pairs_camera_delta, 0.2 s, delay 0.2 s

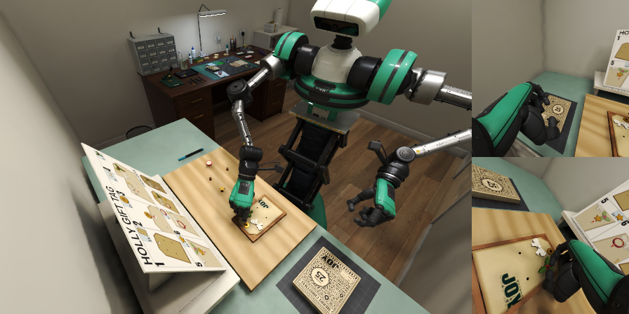R 33 206 751, -3 78 62, -26 60 -76, 2, tips 18 34 106, 20 56 108, 6 45 63, -10 43 56, -22 42 51. L 325 169 596, -65 63 43, 8 -50 86, 14, tips 17 -26 106, 17 -68 108, 7 -43 74, -10 -40 66, -21 -39 60. Base. Camera 1543, 0 -74 -67

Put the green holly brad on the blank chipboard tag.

R: position x=+0 y=+1 z=+0 grip=+7 thumb thumb_x=+0 thumb_y=-6 thumb_z=+0 index index_x=-1 index_y=+7 index_z=-1 middle middle_x=+0 middle_y=+0 middle_z=+2 ring ring_x=+0 ring_y=+0 ring_z=+1 little little_x=+0 little_y=+0 little_z=+0 | L: position x=+0 y=+0 z=+0 grip=+1 thumb thumb_x=+0 thumb_y=+1 thumb_z=+1 middle middle_x=+0 middle_y=+0 middle_z=+0 ring ring_x=+0 ring_y=+0 ring_z=+0 little little_x=+0 little_y=+0 little_z=+0 | base forward=+0 left=+0 turn_left=+0.0
